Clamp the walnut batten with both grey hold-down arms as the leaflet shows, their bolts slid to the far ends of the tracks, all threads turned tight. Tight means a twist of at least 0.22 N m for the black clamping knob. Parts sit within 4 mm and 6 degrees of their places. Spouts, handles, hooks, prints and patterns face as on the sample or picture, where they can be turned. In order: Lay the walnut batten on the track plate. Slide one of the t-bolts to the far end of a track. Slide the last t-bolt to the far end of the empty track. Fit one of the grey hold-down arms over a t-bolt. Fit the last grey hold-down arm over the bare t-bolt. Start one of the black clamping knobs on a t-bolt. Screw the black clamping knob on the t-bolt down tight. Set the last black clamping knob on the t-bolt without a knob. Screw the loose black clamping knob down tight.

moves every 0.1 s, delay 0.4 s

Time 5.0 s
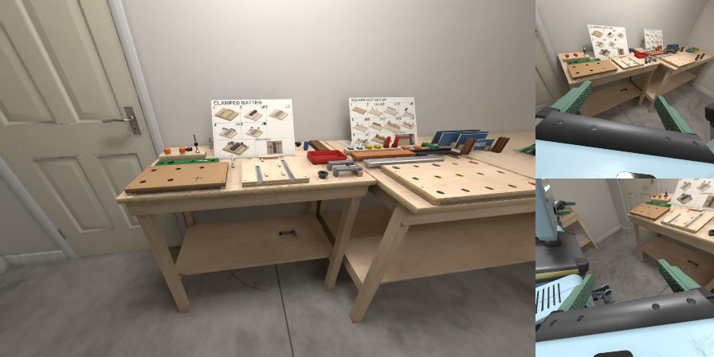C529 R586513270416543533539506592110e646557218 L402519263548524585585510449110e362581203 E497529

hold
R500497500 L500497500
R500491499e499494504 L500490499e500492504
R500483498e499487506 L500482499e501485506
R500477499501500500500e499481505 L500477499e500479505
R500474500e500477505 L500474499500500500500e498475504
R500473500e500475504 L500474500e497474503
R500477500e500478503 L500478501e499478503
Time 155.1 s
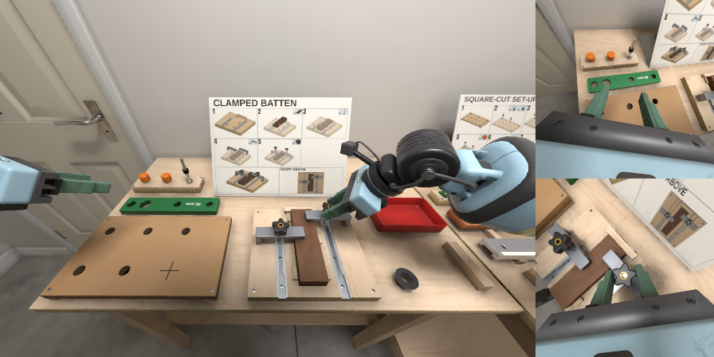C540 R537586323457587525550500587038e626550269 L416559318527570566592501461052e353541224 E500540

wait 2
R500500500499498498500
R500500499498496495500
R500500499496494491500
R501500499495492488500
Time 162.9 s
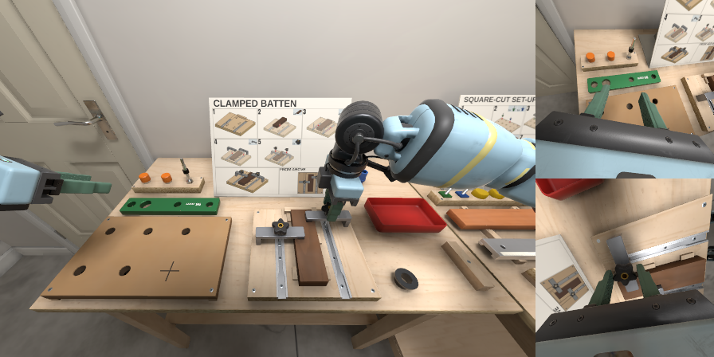C540 R538586322500600500492500400048e606539286 L416560318527570566592501461052e353541224 E500540

R501500501500458499500
R501500501500449499500e500499500
R500500500501447500500
R500500500501447500500
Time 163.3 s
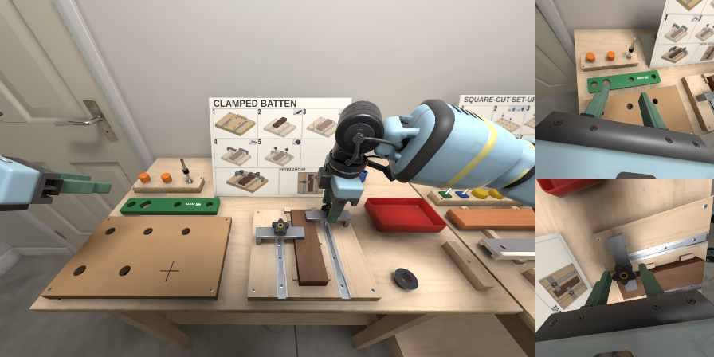C540 R537586322500600500499500400049e606539286 L416560318527570566592501461052e353541224 E500540

R500500500500448499500
R500500500500448499500
R500500500500447499500e500499500
R500500500501447500500
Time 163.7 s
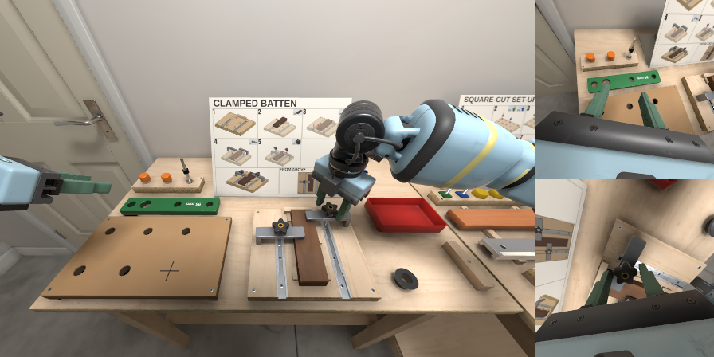C540 R538586322500600501569501427049e606540286 L416560318527570566592501461052e353541224 E500540

R500500500501447500500
R500501500500447499500
R500500500500447499500
R500500500500448500500
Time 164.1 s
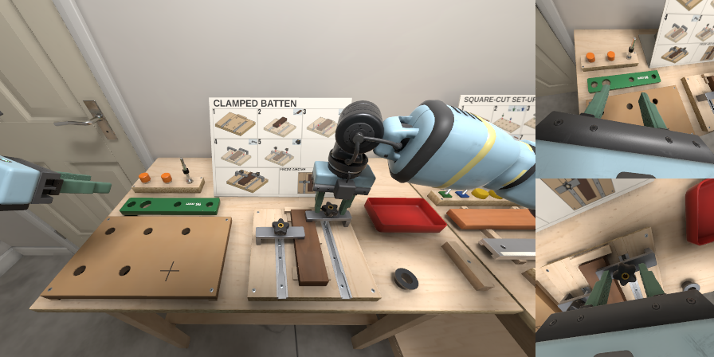C540 R538586322500600500600500499049e606540286 L416560318527570566592501461052e353541224 E500540

R500500500500448500500e500499500
R500500500501447499500
R500499500501447499500
R500500500500447500500
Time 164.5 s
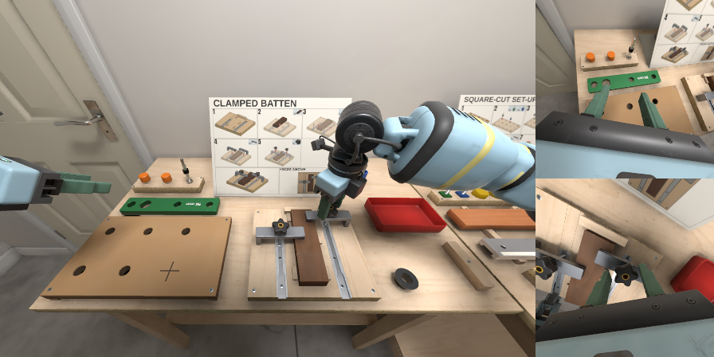C540 R538586322500600500570500572049e606541286 L416560318527570566592501461052e353541224 E500540

R500500500500447500500
R500500500500448499500e500499500
R500500500500448499500
R500500500500447500500
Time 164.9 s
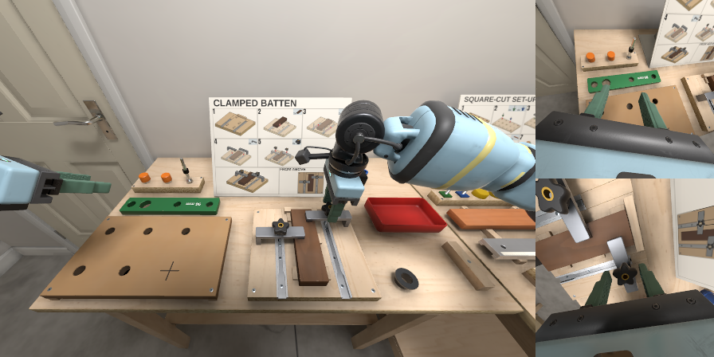C540 R538586322500600501497499600049e606542286 L416559318527570566592501461052e353541224 E500540

R500501500500447500500
R500501500501447499500
R500500500501447499500e500498500
R500499500500447499500
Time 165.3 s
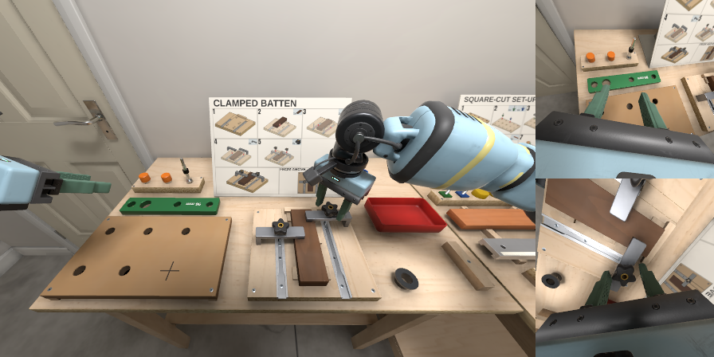C540 R538586322500600500426500567049e606542286 L416559318527570566592501461052e354541224 E500540

R500499500500448499500
R500501500500447500500
R500500500500451500500
R500500500500470499500
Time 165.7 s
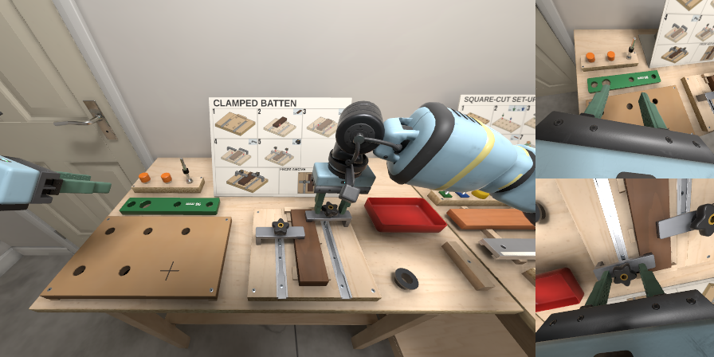C540 R538586322500600501400500493049e606543286 L416559318527570566592501461052e353541224 E500540

hold
R500500500500498500500
R500500500500500500460
R500500500500501500460
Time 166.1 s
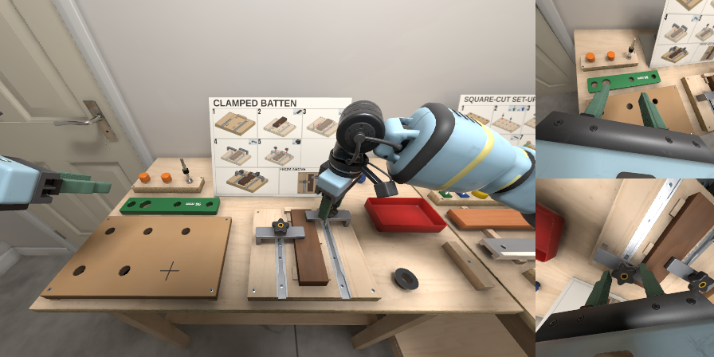C540 R538586322500600500431500428049e606543286 L416559318527570566592501461052e353541224 E500540

R500500500500500500460
R500500500500500500490
R500500500500504500490
R500500500500522501490
